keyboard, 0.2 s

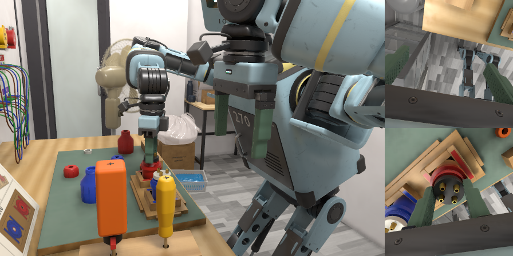R -103 277 732, 0 100 0, 7 0 100, 41. L 80 127 432, 1 100 0, -37 0 93, 110. Base. Camera 383, 1 25 97, 100 -5 0

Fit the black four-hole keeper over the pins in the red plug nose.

R> z13
